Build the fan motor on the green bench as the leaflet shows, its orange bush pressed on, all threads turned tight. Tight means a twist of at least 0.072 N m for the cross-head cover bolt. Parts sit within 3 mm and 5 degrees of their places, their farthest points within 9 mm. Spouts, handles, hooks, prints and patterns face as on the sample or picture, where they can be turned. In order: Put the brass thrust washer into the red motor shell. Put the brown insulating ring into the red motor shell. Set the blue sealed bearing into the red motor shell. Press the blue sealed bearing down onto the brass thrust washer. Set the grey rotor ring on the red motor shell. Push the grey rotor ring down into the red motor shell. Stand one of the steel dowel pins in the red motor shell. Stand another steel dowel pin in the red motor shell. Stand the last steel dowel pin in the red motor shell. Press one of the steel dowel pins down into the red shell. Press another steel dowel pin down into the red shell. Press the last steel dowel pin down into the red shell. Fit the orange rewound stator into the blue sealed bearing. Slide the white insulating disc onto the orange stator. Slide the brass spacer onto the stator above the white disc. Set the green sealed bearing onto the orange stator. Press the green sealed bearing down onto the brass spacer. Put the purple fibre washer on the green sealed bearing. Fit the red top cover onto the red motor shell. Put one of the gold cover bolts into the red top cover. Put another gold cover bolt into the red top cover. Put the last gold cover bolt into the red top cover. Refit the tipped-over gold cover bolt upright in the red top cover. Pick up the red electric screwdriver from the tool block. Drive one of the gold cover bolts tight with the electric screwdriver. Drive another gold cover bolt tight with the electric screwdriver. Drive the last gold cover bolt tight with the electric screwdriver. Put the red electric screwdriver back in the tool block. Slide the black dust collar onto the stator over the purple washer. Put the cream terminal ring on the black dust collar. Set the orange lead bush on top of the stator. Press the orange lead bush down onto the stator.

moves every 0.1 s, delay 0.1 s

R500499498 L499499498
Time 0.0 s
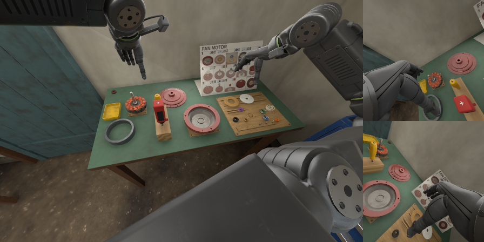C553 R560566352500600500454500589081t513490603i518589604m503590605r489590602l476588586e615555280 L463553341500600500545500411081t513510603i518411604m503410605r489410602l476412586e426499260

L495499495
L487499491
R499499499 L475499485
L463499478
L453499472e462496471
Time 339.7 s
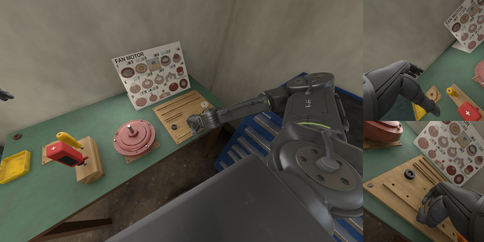C553 R512638339500600500445500583001t514529590i516549592m506536562r492534555l482533550e591558315 L387554297500600500545500411081t513510603i518411604m503410605r489410602l476412586e380517203

Rt500502500i500495500
Rt500499500i500499499
Rt501502499i501497498m500500499r500500499l500500499
Rt501502498m500500497r500500497l500500498
Rt500504498
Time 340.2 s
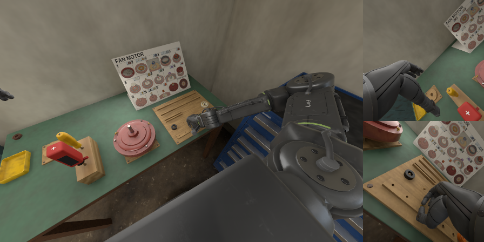C553 R512638339500600500445500583000t515529590i516546591m506536561r492534554l482533549e591557315 L387554297500600500545500411081t513510603i518411604m503410605r489410602l476412586e380517203

Ri500497499m500500497l501500498
Rt500503499m500500498r500500498l501500498
Rm500500498
hold
R501499499
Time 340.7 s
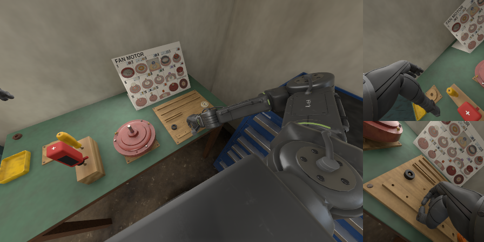C553 R512638339500600500445500583000t514529590i516546592m506536558r492534551l483533547e591557315 L387554297500600500545500411081t513510603i518411604m503410605r489410602l476412586e380517203

R501491499
R500481499500498500500m500500499r499501499l500501499
R498469498500492500500
R493461495500485500500
R482464488500480500500
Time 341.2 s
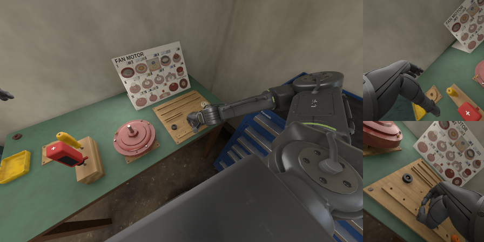C553 R510628338500600500437500577000t514529590i516545592m506536557r491535550l482534546e594554313 L387554297500600500545500411081t513510603i518411604m503410605r489410602l476412586e380517203

R470471481500478500500e489489510
R460481475500477500500e477490520
R456487472500476500500e469492524
R454492471500476501500e464492526
R454494470500476501500
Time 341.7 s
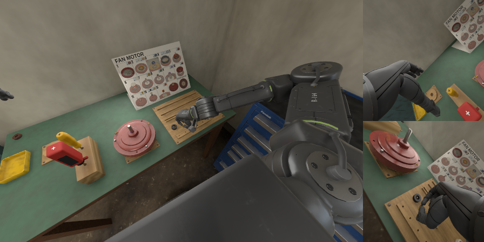C553 R494621328500600500415500552000t514529590i516545592m506536556r491535550l482534546e586550320 L387554297500600500545500411081t513510603i518411604m503410605r489410602l476412586e380517203

R454495470500476501500
R454495470500477500500
R454495471500477500500
R454495471500477501500e449489518
R454495471500476501500e447488515
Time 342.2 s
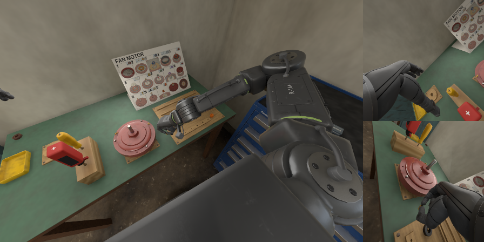C553 R474620316500600500402500521000t514529590i516545592m506536556r491535550l482534546e567548329 L387554297500600500545500411081t513510603i518411604m503410605r489410602l476412586e380517202

R454495471500476501500e445485512
R455495471500477500500e443487508
R456496472500477500500e442487504
R459498474500479500500e446487501
R463501476500481501500e449489498
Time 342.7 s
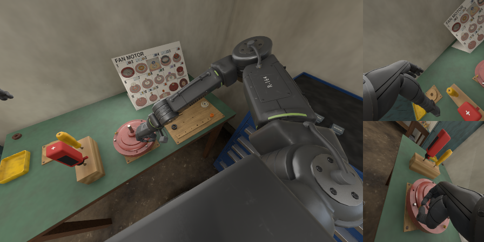C553 R458618306501600500400501491000t514529590i516545592m506536556r491535550l482534546e543541332 L387554297500600500545500411081t513510603i518411604m503410605r489410602l476412586e380517202

R470505480500486501500e458496497
R476509484500490501500
R485512489
R491512494
R497508497
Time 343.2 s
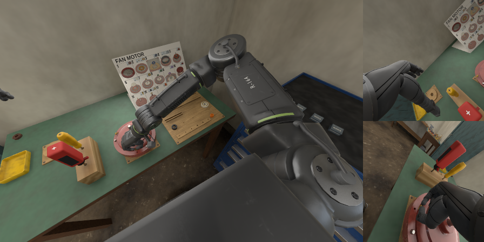C553 R448622300500600500403500477000t514529590i516545592m506536556r491535550l482534546e531542331 L387554297500600500545500411081t513510603i518411604m503410605r489410602l476412586e380517202

hold
R501501499
hold
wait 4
R502500500
hold
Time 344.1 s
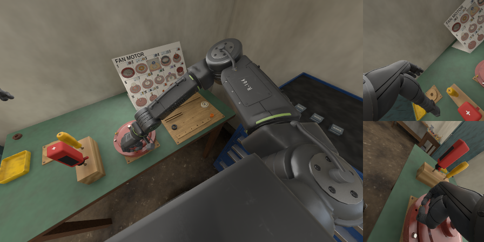C553 R447624300500600500403500477000t514529590i516545592m506536556r491535550l482534546e530544332 L387554297500600500545500411081t513510603i518411604m503410605r489410602l476412586e380517202

hold
hold
R502499499
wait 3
R502501500
R503502499
R503503499
R502503499
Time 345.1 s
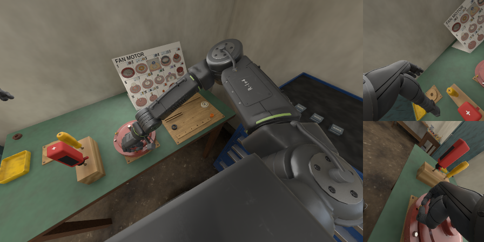C553 R448624300500600500403500477000t514529590i516545592m506536556r491535550l482534546e531544332 L387554297500600500545500411081t513510603i518411604m503410605r489410602l476412586e380517202

hold
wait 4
R501500499
R501501499
hold
R502501500
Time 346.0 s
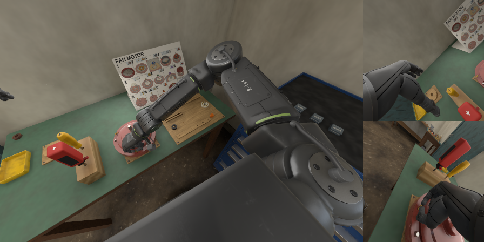C553 R448625300500600500403500477000t514529590i516545592m506536556r491535550l482534546e530545332 L387554297500600500545500411081t513510603i518411604m503410605r489410602l476412586e380517202

R502501500
hold
R501501499
R501500499
hold
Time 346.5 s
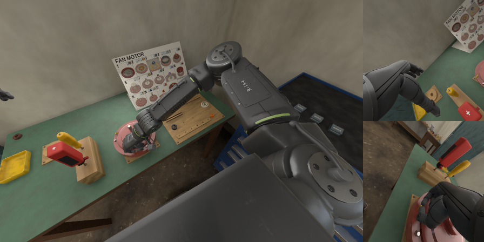C553 R448626300500600500403500477000t514529590i516545592m506536556r491535550l482534546e531546332 L387554297500600500545500411081t513510603i518411604m503410605r489410602l476412586e380517202

hold
R501500499
R501501499
hold
R501502499
hold
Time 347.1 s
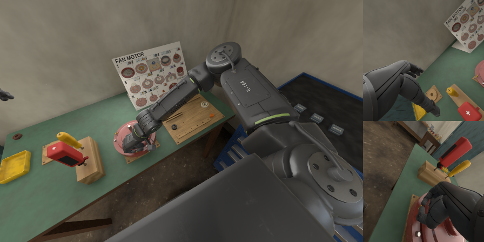C553 R448626300500600500403500477000t514529590i516545592m506536556r491535550l482534546e530546332 L387554297500600500545500411081t513510603i518411604m503410605r489410602l476412586e380517202

hold
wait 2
R502499500t500502499i500499499
Rt501500500i500499500
Rt500499500i500501500
Rt500498500i500502500
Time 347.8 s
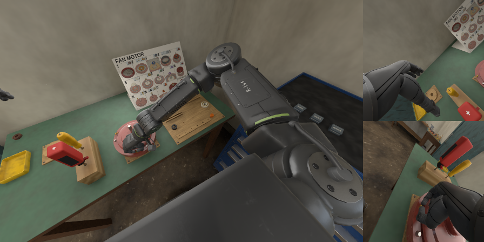C553 R448626300500600500403500477000t515528590i516545592m506536556r491535550l482534546e531546332 L387554297500600500545500411081t513510603i518411604m503410605r489410602l476412586e380517202

Rt500497500i500503500
Rt500492501i499510500m500500502r500500502l500500501
Rt499491501i498511500m500500504r500498503
Rt500495500m500500505l500500502
Rr500499503
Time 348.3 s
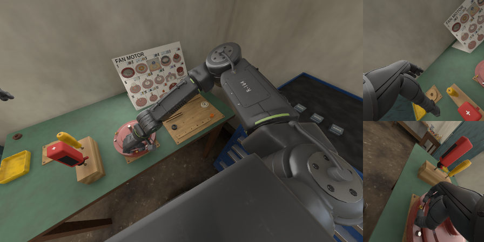C553 R448626300500600500403500477014t514520591i514557592m506536560r491533553l482534547e531546332 L387554297500600500545500411081t513510603i518411604m503410605r489410602l476412586e380517202

hold
Rl500500501
Rr500501501
R501497499
R501492499m500500501l500500501
R501484499500501500500
R501475499500504500500
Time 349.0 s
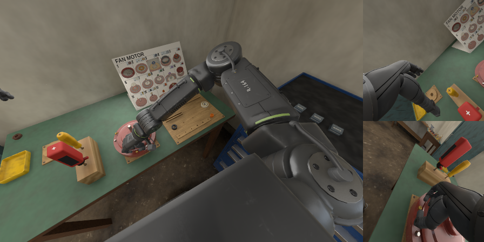C553 R448624300500600500403500477015t515520591i514558592m506536562r491534555l482534549e531545332 L387554297500600500545500411081t513510603i518411604m503410605r489410602l476412586e380517202

R498470503500509500500l501499500
R492468508500515500500
R484472515500520500500e495489498
R476480522500522500500l500499501e487494497
R470487527500523500500e480498496
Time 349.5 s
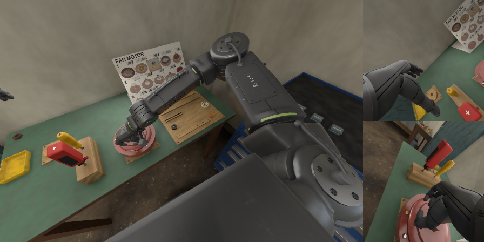C553 R443613304500600500400500498015t515520591i514558592m506536563r491534555l482533549e530540331 L387554297500600500545500411081t513510603i518411604m503410605r489410602l476412586e380517202

R468493530500524501500l500500501e478504496
R467497530500524501500
R467500531500524501500
R467504530501524500500
R468510529501524500500
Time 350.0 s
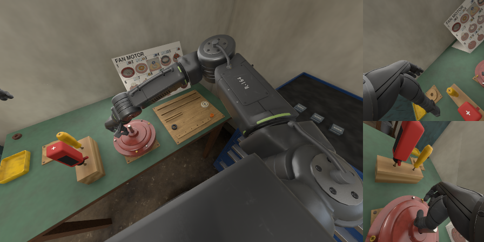C553 R428612318501600499406501535015t515520591i514558592m506536563r491534555l482533550e520542329 L387554297500600500545500411081t513510603i518411604m503410605r489410602l476412586e380517202

R471517526501524501500
R477524521501523501500e470521489
R485527515501518501500e476519491
R492526508501511501500
R497520503
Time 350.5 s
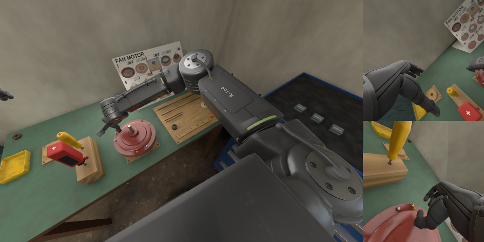C553 R420621325500600499418501557015t515520591i514558592m506536563r491534555l482533550e510549325 L387554297500600500545500411081t513510603i518411604m503410605r489410602l476412586e380517202

R500511501
R501504500500501500500
R501501500
hold
hold
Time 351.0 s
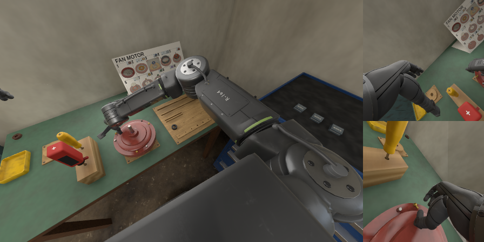C553 R420624325500600499419500559015t515520591i514558592m506536563r491534555l482533550e509552325 L387554297500600500545500411081t513510603i518411604m503410605r489410602l476412586e380517202

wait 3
R500500499498506498500t500505500i501495500
R499500498496512496500
R499501497494517495500i501495500
R499501497494519495500
R499502497494519494500t500502500
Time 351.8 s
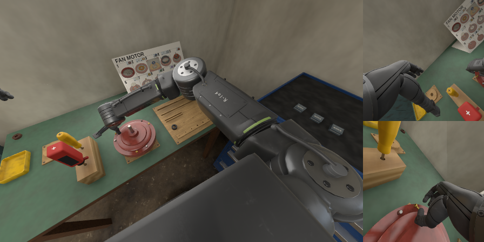C553 R419624325504600494428507569008t515525591i515553592m506536563r491534555l482533550e505553323 L387554297500600500545500411081t513510603i518411604m503410605r489410602l476412586e380517202

R498502498494519494500
R498501498493519494500t500500499i500497499m500500499l500500499
R498501498494518494500t500500499i499500500m499500500l501500500e486513489
R500501498495513496500t500500499i500498499
Rt500501500i500501500
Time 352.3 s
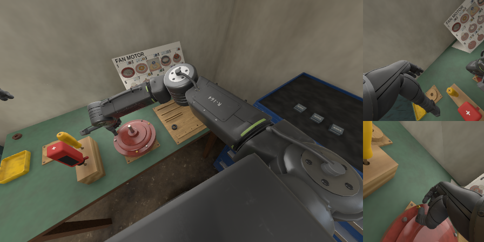C553 R418625324509598483449519584005t515526590i515551592m505536562r491534555l482533550e499556319 L387554297500600500545500411081t513510603i518411604m503410605r489410602l476412586e380517202

hold
Rt500500501
hold
hold
R501499500
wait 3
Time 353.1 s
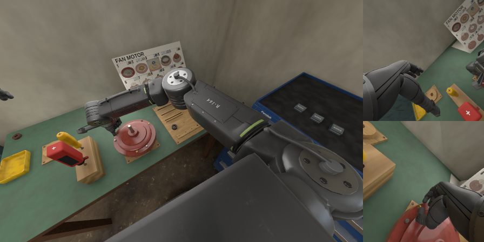C553 R418625324510598481453521586005t515526591i515552591m505536562r491534555l483533550e499557318 L387554297500600500545500411081t513510603i518411604m503410605r489410602l476412586e380517202

R501501499
R501503499e498508498
R501504499e499512498
R501504500e502512499
R502504500e500512499
R502503500e500512499
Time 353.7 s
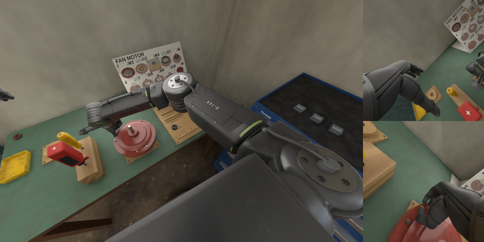C553 R418627324510598481453521586005t515526591i515552591m505536562r491534555l483533550e499560318 L387554297500600500545500411081t513510603i518411604m503410605r489410602l476412586e380517202

R502503500e502511499
Re501510499
hold
hold
hold
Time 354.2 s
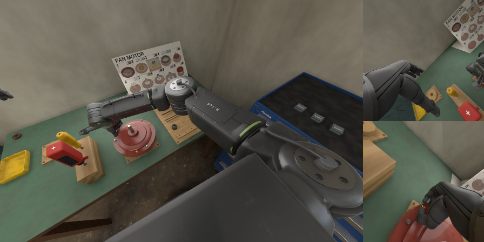C553 R418627324510598481453521586005t515526591i515552591m505536562r491534555l483533550e500563318 L387554297500600500545500411081t513510603i518411604m503410605r489410602l476412586e380517202

hold
Rt500505500i500495500
hold
hold
Rt500503500i501495500
Rt500499499i500498499
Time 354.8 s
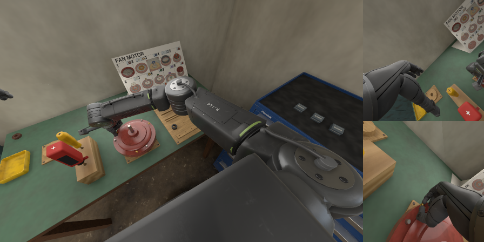C553 R418627324510598481453521586000t515530591i515548592m505536562r491534555l483533550e500563318 L387554297500600500545500411081t513510603i518411604m503410605r489410602l476412586e380517202

Rt500501498i500497498m500500498r500500498l500500498
Ri500498498m501500497
Rt501504499i501497499r500500497l500500498
Rm500500497l500500498
Rr500500498
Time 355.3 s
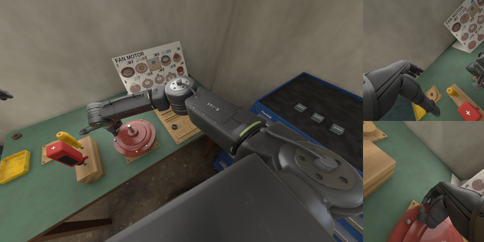C553 R418627324510598481453521586000t515530590i516547591m506536560r492534553l482533548e500563318 L387554297500600500545500411081t513510603i518411604m503410605r489410602l476412586e380517202

Rt500503499i500497499m500500498r500501498l500501498
Rm500501498
hold
R501497499
R501494499
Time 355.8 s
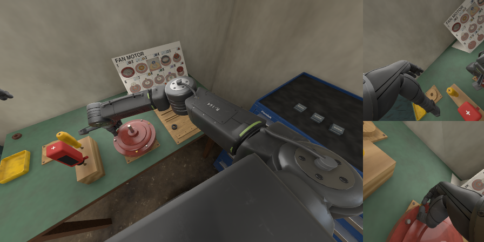C553 R418627324510598481453521586000t514530591i516547592m505537556r492535551l482534546e500563318 L387554297500600500545500411081t513510603i518411604m503410605r489410602l476412586e380517203

R501489499
R502485499
R502485499
R501486500
R501491500
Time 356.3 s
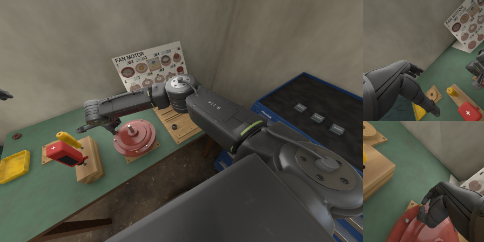C553 R418622324510598482453521586000t514530591i515546592m505537556r492535551l482534546e500561319 L387554297500600500545500411081t513510603i518411604m503410605r489410602l476412586e380517202

hold
hold
hold
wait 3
R503490500501497500500e502491502
R507481502501492501500e509480508
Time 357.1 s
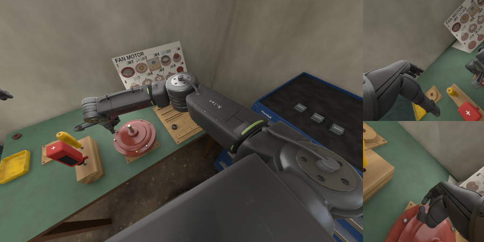C553 R418621324510598481453521586000t514530591i515546592m505537556r492535551l482534546e500559319 L387554297500600500545500411081t513510603i518411604m503410605r489410602l476412586e380516202

R517475508501486502500e522476516
R529474514500482502500
R539478519500479503500
R545485522500478503500
R549492524500477503500
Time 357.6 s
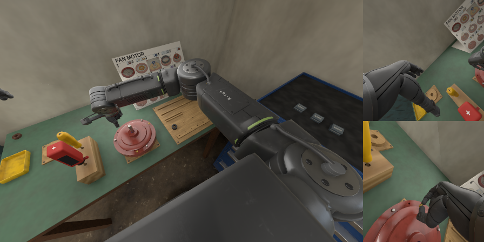C553 R427612328511598485435518573000t514530591i515546592m505537556r492535551l482534546e516552328 L387554297500600500545500411081t513510603i518411604m503410605r489410602l476412586e380517202

R550496525500477503500
R550498525500476503500
R550499525500476503500
R550500525500476503500
R551500526500477503500
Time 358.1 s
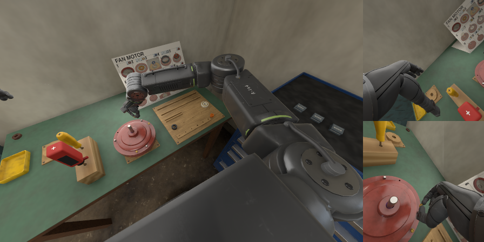C553 R447611339511599489413515547000t514530591i515546592m505537556r492535551l482534546e540554333 L387554297500600500545500411081t513510603i518411604m503410605r489410602l476412586e380517202

R551499525501477503500
R550499526501477503500
R550500525501476502500
R550499525500476503500
R550499525500476503500e532505492
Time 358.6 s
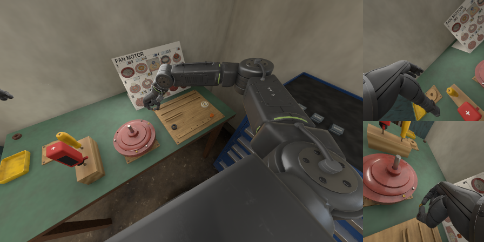C553 R467611350510599493402511516000t514530591i515546592m505537556r492535551l482534546e559556331 L387554297500600500545500411081t513510603i518411604m503410605r489410602l476412586e380517202

R550499525501476503500e528503492
R550499525501476503500
R549499525501476503500
R549500525501476503500
R550501525501476503500e508501497
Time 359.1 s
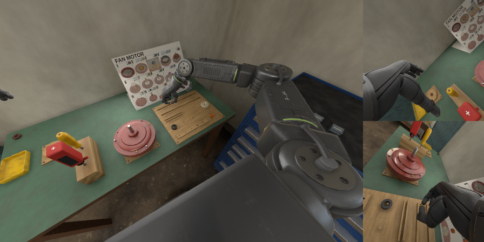C553 R488611361507600497402506483000t514530591i515546592m505537556r492535551l482534546e569558328 L387554297500600500545500411081t513510603i518411604m503410605r489410602l476412586e380517202

R549505525501476503500
R547511523500476503500t501503498e496501501
R541522520500476502500e487503504
R534532516501477502500e481505506
R523538512501478502500e474507506
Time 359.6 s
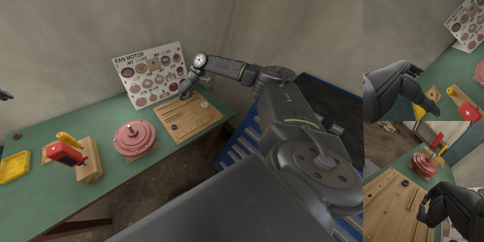C553 R507616371503600498413502451000t515530590i515546592m505537556r492535551l482534546e568559328 L387554297500600500545500411081t513510603i518411604m503410605r489410602l476412586e380517202

R515540507501480502500e470511507
R507538503501483502500e469512506
R504535501501486501500e469510504
R502530499501491501500e475511503
R501525499
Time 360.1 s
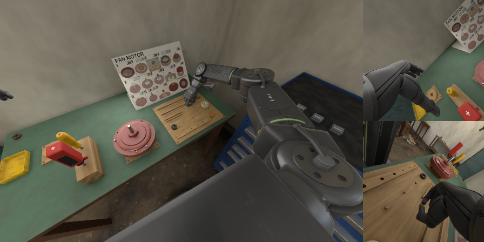C553 R512633373500600499429500430000t515530590i515546592m505537556r492535551l482534546e556564330 L387554297500600500545500411081t513510603i518411604m503410605r489410602l476412586e380517202

R500519499
R500514499
R500509499
hold
hold
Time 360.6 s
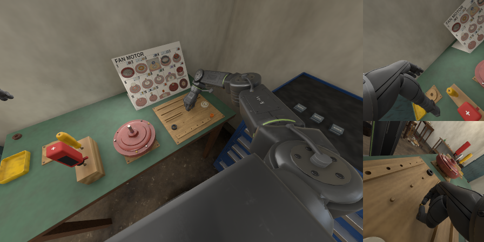C553 R512639374500600500430500429000t515530590i515546592m505537556r492535551l482534546e553567330 L387554297500600500545500411081t513510603i518411604m503410605r489410602l476412586e380517202

hold
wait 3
R500498498
hold
hold
hold
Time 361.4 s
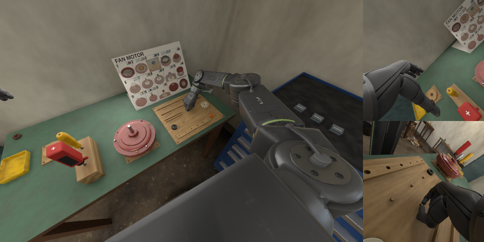C553 R511639373500600500430500429000t515530590i515546592m505537556r492535551l482534546e553567330 L387554297500600500545500411081t513510603i518411604m503410605r489410602l476412586e380517202

R501500499
R501501499
R500502498
R500502498
hold
hold
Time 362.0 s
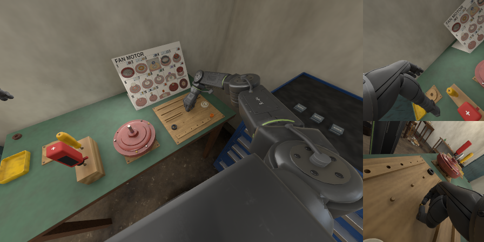C553 R511640373500600500430500429000t515530590i515546592m505537556r492535551l482534546e553568330 L387554297500600500545500411081t513510603i518411604m503410605r489410602l476412586e380517202

hold
Rt500502499
Rt500501500i500499500
Rt500499500i500501500
Rt500498500i500502500
Rt500497500i500503500
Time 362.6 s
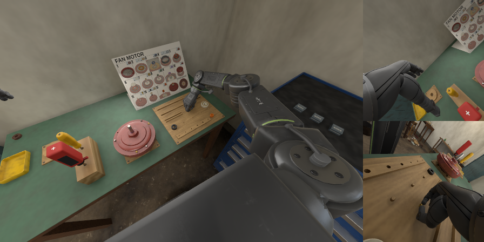C553 R511640373500600500430500429000t515529590i516547592m505537556r492535551l482534546e553568330 L387554297500600500545500411081t513510603i518411604m503410605r489410602l476412586e380517202

Rt500495500i499506500m500500502r500500501l500500501
Ri499506500m500499504r500499502
Rt500498500m500499504r500499503l500500502
Rm500500504r500499503
hold
